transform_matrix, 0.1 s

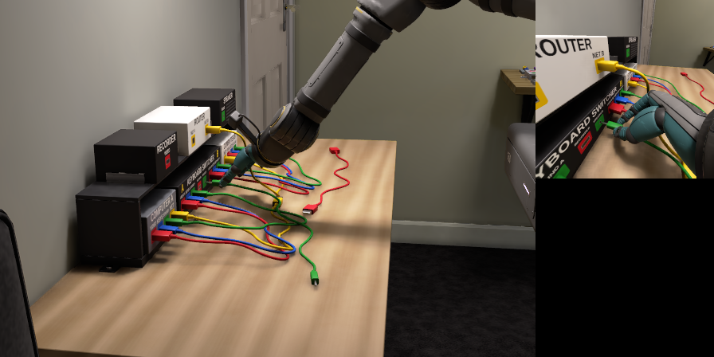R 635 -233 798, 72 -1 -70, -1 -100 0, 0, tips 11 30 105, 13 47 106, 5 37 56. Base. Camera 335 1009 1165, 17 -95 -28, -98 -17 -1
matrix: 0.699 -0.014 0.715 0.635 -0.008 -1.000 -0.013 -0.233 0.715 0.004 -0.699 0.798; gripper: 0.000; thumb: 0.011 0.030 0.105; index: 0.013 0.047 0.106; middle: 0.005 0.037 0.056
base: 0.000 0.000 0.000

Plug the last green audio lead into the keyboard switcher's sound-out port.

matrix: 0.698 -0.014 0.716 0.638 -0.007 -1.000 -0.012 -0.232 0.716 0.004 -0.698 0.798; thumb: 0.013 0.041 0.101; index: 0.015 0.036 0.102; middle: 0.005 0.037 0.054
